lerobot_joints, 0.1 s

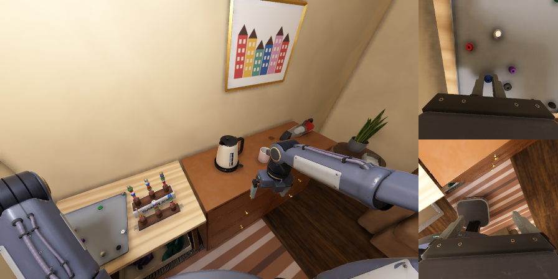R joints 7 4 11 112 -23 67 14, 365 -252 1063, 0 -1 -100, 0 -100 1, 110. L joints 33 40 -41 89 25 42 -55, 286 607 836, 0 0 -100, 41 -91 0, 18. Torso joints 532. Base. Camera 60 -3 1567, 80 -4 -60, -5 -100 0
{"right_j1.pos": 7.2, "right_j2.pos": 3.6, "right_j3.pos": 11.4, "right_j4.pos": 112.0, "right_j5.pos": -22.9, "right_j6.pos": 67.4, "right_j7.pos": 13.8, "right_grip.pos": 100, "left_j1.pos": 33.0, "left_j2.pos": 40.0, "left_j3.pos": -41.2, "left_j4.pos": 89.1, "left_j5.pos": 24.7, "left_j6.pos": 42.1, "left_j7.pos": -54.6, "left_grip.pos": 16, "t1.pos": 532.3, "forward.pos": 0.0, "left.pos": 0.0, "turn_left.pos": 0.0}

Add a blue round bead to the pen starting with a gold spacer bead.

{"right_j1.pos": 7.2, "right_j2.pos": 3.6, "right_j3.pos": 11.4, "right_j4.pos": 112.0, "right_j5.pos": -22.9, "right_j6.pos": 67.4, "right_j7.pos": 13.8, "right_grip.pos": 100, "left_j1.pos": 27.7, "left_j2.pos": 35.8, "left_j3.pos": -44.3, "left_j4.pos": 89.6, "left_j5.pos": 21.2, "left_j6.pos": 46.3, "left_j7.pos": -50.3, "left_grip.pos": 0, "t1.pos": 532.3, "forward.pos": 0.1, "left.pos": -0.1, "turn_left.pos": 0.0}
